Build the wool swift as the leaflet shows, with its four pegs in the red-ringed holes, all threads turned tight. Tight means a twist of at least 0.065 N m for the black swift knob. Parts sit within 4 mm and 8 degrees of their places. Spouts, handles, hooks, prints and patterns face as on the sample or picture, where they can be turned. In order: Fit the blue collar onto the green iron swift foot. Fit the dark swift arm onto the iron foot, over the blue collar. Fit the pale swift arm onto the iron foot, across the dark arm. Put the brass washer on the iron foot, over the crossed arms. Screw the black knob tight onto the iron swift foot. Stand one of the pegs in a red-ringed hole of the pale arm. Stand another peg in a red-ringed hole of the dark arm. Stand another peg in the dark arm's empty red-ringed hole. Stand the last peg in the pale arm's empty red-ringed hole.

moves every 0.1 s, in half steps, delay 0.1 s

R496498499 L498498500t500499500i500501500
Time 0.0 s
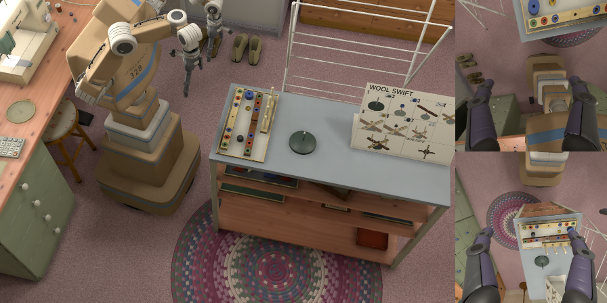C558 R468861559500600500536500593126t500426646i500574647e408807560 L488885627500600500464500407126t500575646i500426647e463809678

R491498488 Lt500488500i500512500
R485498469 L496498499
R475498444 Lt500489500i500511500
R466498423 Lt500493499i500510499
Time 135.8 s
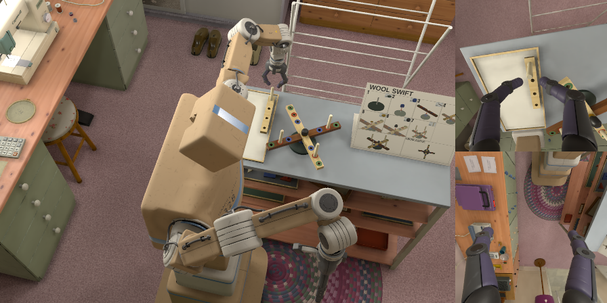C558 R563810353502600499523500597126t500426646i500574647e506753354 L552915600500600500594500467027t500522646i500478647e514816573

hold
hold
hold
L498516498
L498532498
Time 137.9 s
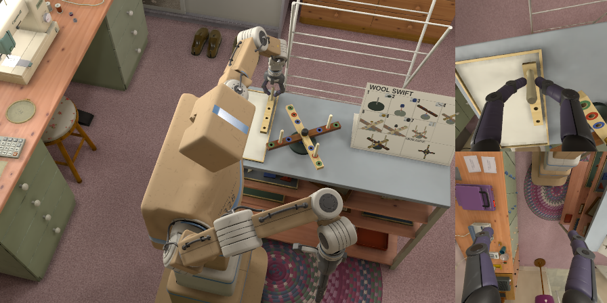C558 R563810353502600499523500597126t500426646i500574647e506753354 L552932600500600500594500467012t500514646i500486647e523822571

Lt500495498i500509497
Lt500483491i500526486
Lt500473483i500539473
L498500498t500471482i500542470
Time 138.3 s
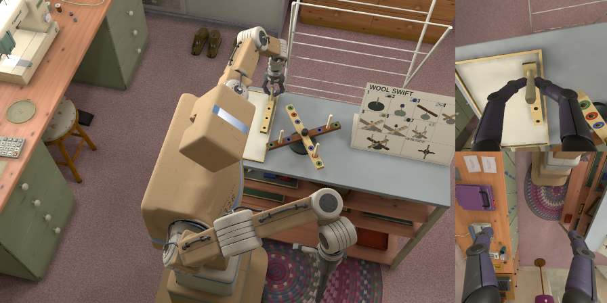C558 R562810353502600499523500597126t500426646i500574647e506753354 L552932600500600500594500467006t500511645i500488646e523822571

L500484498t500471482i500542470
L501464496
L511450483500494500500t500472483
L520444469500486500500
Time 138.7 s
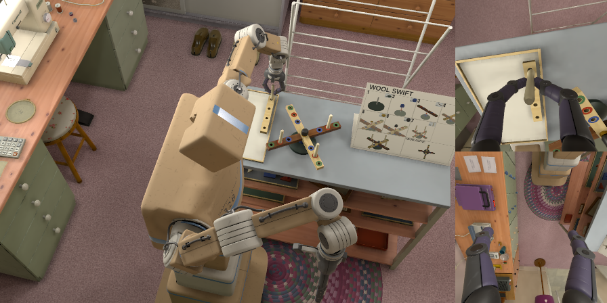C558 R562810353502600499523500597126t500426646i500574647e506753354 L553925599500600500595500469006t500511645i500488646e519819572

L529450457500476500500
L534460449500468500500
L537470447500464500500
L537476447498464500500
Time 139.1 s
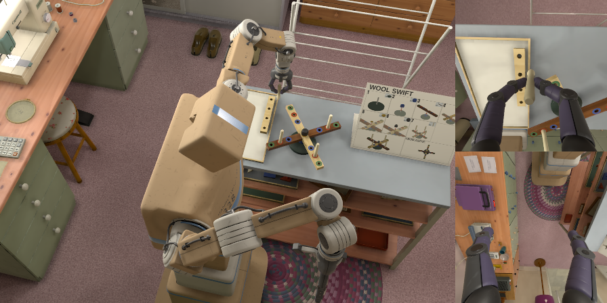C558 R562810353502600499523500597126t500426646i500574647e506753354 L560916590500600501599500489006t500511645i500488646e517817573

L537476445498462500500
L537478445500462500500
L535480445500462500500
L535486447500464500500
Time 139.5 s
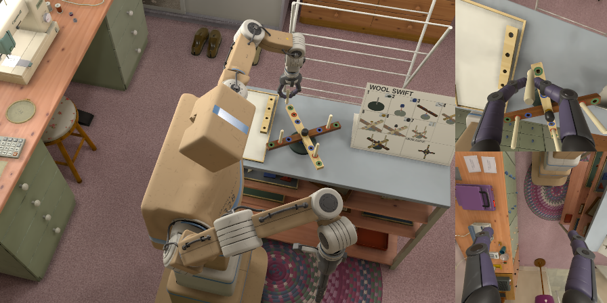C558 R563810353502600499523500597126t500426646i500574647e506753354 L568911578500600500599500516006t500511645i500488646e521818572

L532498452500472500500
L529510457500480500500
L517522474498488500500
L504528489
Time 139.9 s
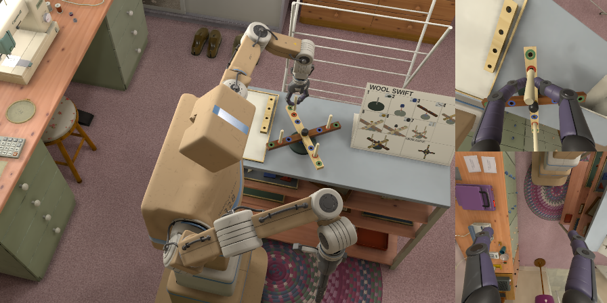C558 R563810353502600499523500597126t500426646i500574647e506753354 L575913570500600500595500532006t500511645i500488646e527819570

L497520497
hold
hold
hold
hold
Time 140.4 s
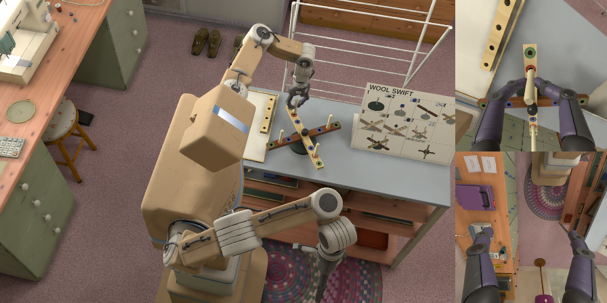C558 R562810353502600499523500597126t500426646i500574647e506753354 L575915570500600500595500532006t500511645i500488646e528820570

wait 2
L498502498500500502500
L500506498501500504500
L500508498499500504500
L498510498
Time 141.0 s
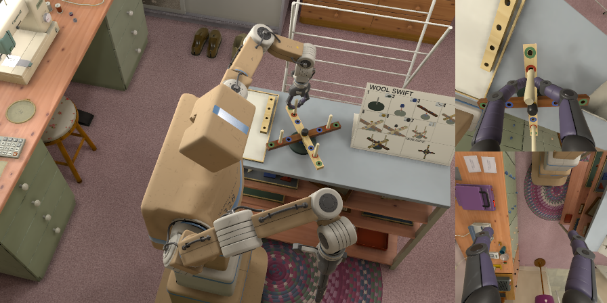C558 R562810353502600499523500597126t500426646i500574647e506753354 L575916570499600500595501532006t500511645i500488646e529820569

L498510498
L498510498
L498510498
L498512498
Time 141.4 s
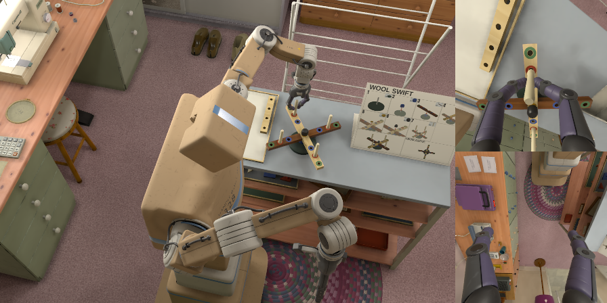C558 R562810353502600499523500597126t500426646i500574647e506753354 L575918570497600499595503532006t500511645i500488646e530821569

L496510499502474500500
L496506499502428500500
L498504500500392500500
L498504500500380500500
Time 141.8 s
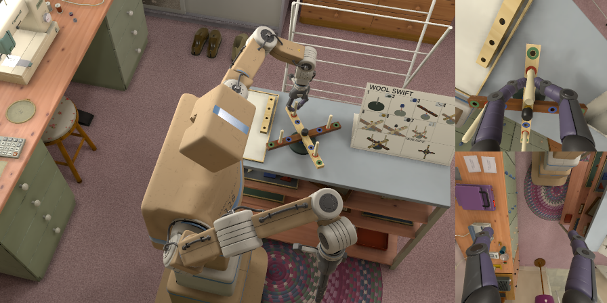C558 R563810353502600499523500597126t500426646i500574647e506753354 L575919570498600499579502561006t500511645i500488646e530822569

L496504499500432500500
L498504498500522500500
L498504498500592500500
L498504498500618500500
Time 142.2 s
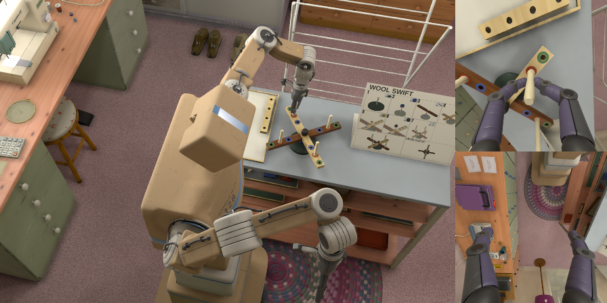C558 R562810353502600499523500597126t500426646i500574647e506753354 L575920570498600498564503577006t500511645i500488646e531822568

L497504497500624500500
L499506496500624500500e508492500
L499506496500624498500
L500504498500624498500
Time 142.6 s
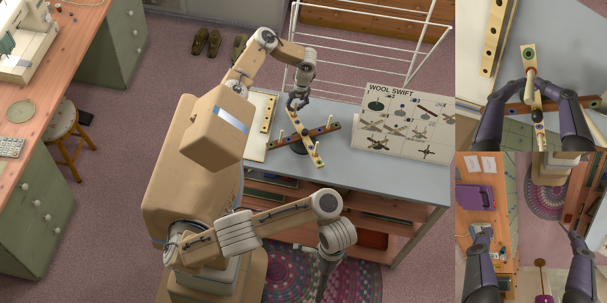C558 R563810353502600499523500597126t500426646i500574647e506753354 L575921570497600500600503500006t500511645i500488646e532821568

L496504499500570500500
L496504499500478500500
L498506500500406500500
L498506500500380500500
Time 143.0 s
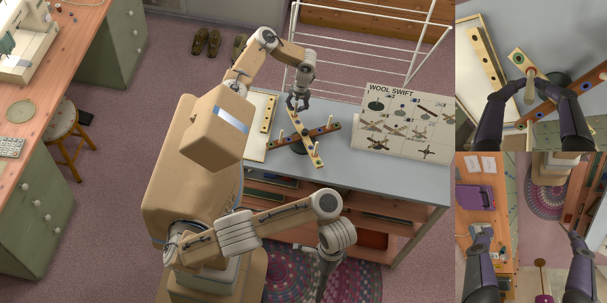C558 R562810353502600499523500597126t500426646i500574647e506753354 L575921570498600501598502478006t500511645i500488646e532822568

L498506498500378500500
L496506499500376500500
L496504499500376500500
L496504499500378500500
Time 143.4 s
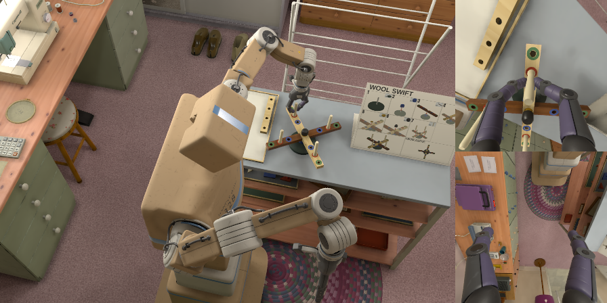C558 R563810353502600499523500597126t500426646i500574647e506753354 L575922570498600499580503560006t500511645i500488646e531822568

L498506498500428500500
L500506498500522500500
L498506498500592500500
L498506498500620500500
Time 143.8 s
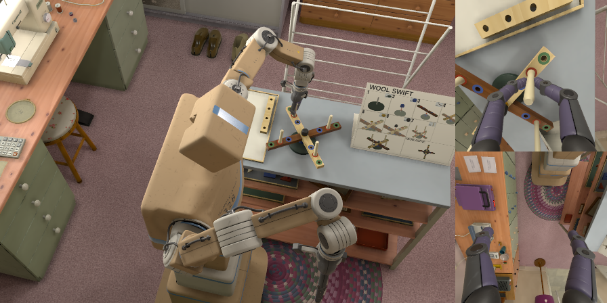C558 R562810353502600499523500597126t500426646i500574647e506753354 L575922570498600498564503577006t500511645i500488646e532822568

L498506498500626500500
L497508497500628500500
L497510497500628500500
L497510497500626500500
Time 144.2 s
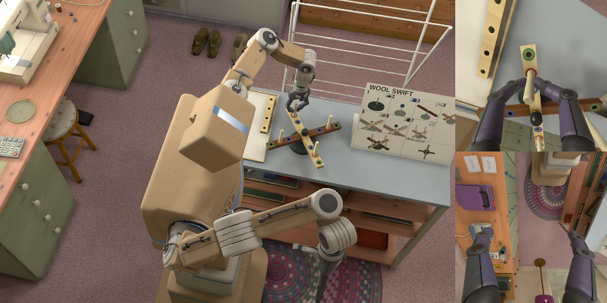C558 R562810353502600499523500597126t500426646i500574647e506753354 L575922570497600500600503502006t500510645i500488646e532823568

L498500498500456500500t500473484i500543469
L498500500
hold
hold
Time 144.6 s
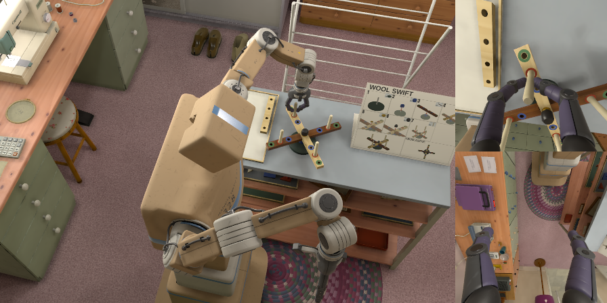C558 R563810353502600499523500597126t500426646i500574647e506753354 L575922570497600500600503506006t500510645i500488646e532823568

hold
hold
L497498497
L497492497
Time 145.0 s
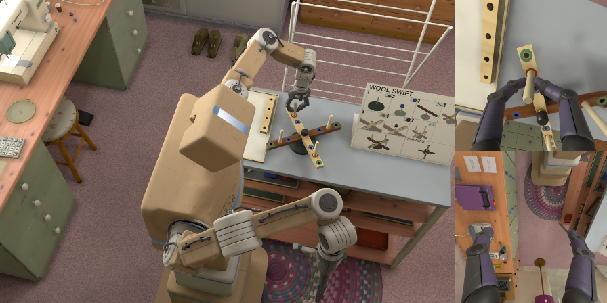C558 R562810353502600499523500597126t500426646i500574647e506753354 L575922570497600500599503511006t500510645i500488646e532823568

L497492497
L497494497500498498500
L497498497500496498500
L495500497t500479489i500535479
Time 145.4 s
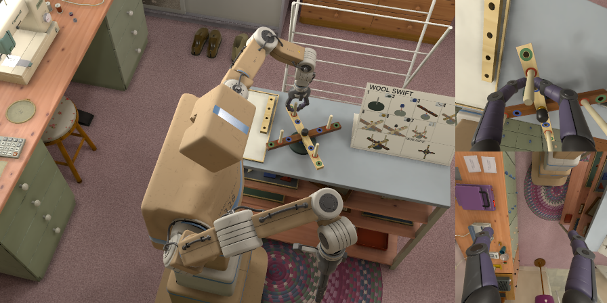C558 R563810353502600499523500597126t500426646i500574647e506753354 L575921570498600500599502512006t500510645i500488646e531822568

Lt500493497i500513495
L498500498t500501500i500499500
Lt500503500i500497500
Lt500504500i500495500
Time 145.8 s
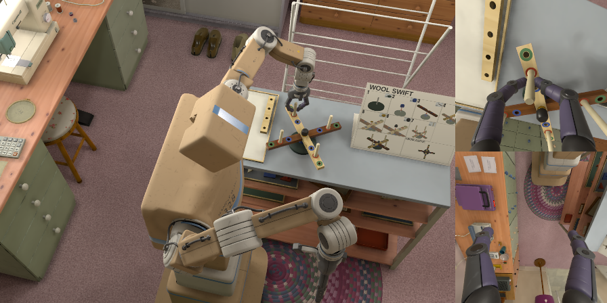C558 R563810353502600499523500597126t500426646i500574647e506753354 L574921569498600499599502512011t500513645i500486647e531822568

Lt500515500i500486499
hold
Lt500510500i500491500
hold
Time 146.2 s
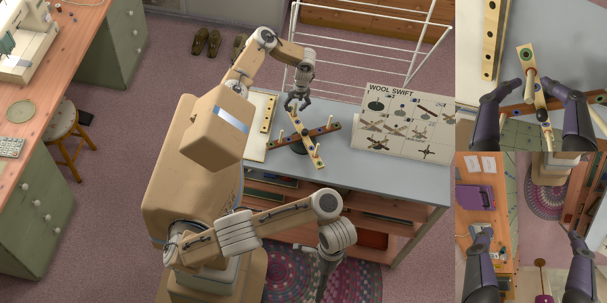C558 R563810353502600499523500597126t500426646i500574647e506753354 L574921569498600499599502512037t500527646i500474646e531822568

hold
L498498498
L498478498
L498456498
L496436499
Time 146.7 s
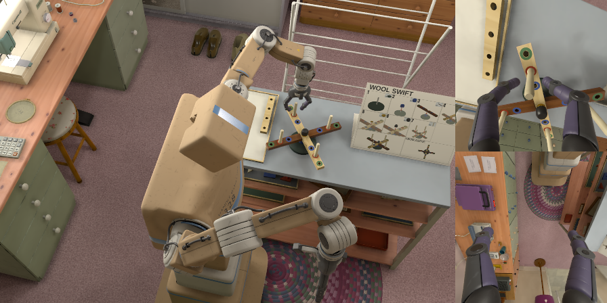C558 R563810353502600499523500597126t500426646i500574647e506753354 L574916570498600500599502512038t500528646i500473647e529820569

L494424499
L482432500502500500500
L466452502
L440474505500500498500
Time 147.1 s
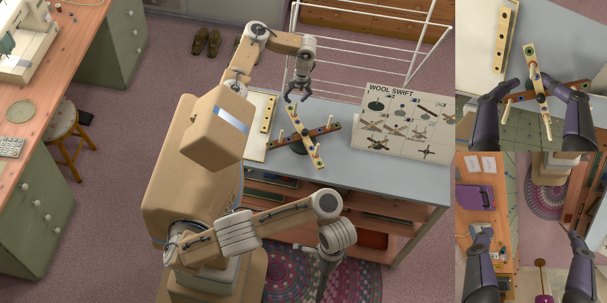C558 R563810353502600499523500597126t500426646i500574647e506753354 L571903570499600501599501512038t500528646i500473647e522817572

L420492508
L412502508
L421502505500498500500e437466504
L437502504e451462501
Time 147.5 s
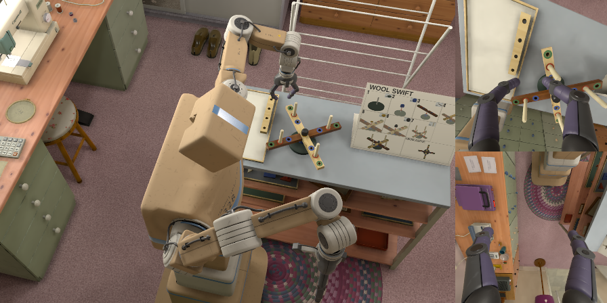C558 R562810353502600499523500597126t500426646i500574647e506753354 L555902571500600500599500513038t500528646i500473647e507811574

L456502504500500500500
L476502501
hold
hold
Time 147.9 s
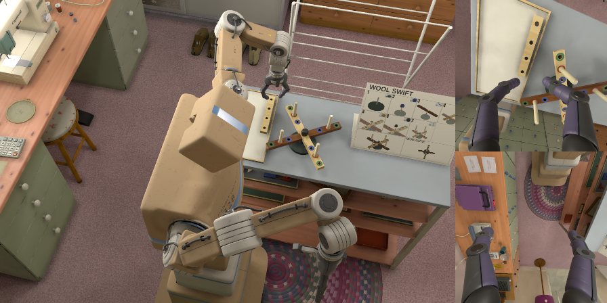C558 R562810353502600499523500597126t500426646i500574647e506753354 L549902572500600500599500513038t500528646i500473647e502808574

hold
hold
hold
hold
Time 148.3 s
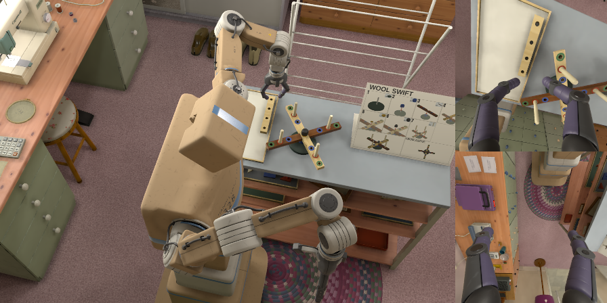C558 R562810353502600499523500597126t500426646i500574647e506753354 L549902572500600500599500513038t500528646i500473647e502808574

hold
hold
hold
hold
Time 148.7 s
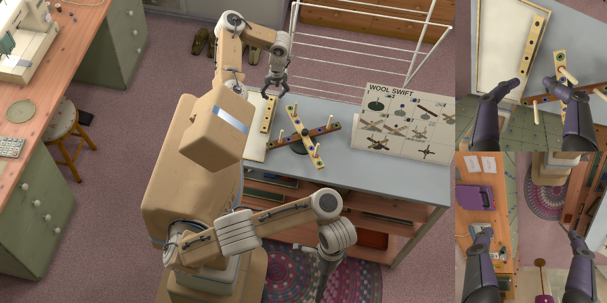C558 R562810353502600499523500597126t500426646i500574647e506753354 L549902572500600500599500513038t500528646i500473647e502808574

done
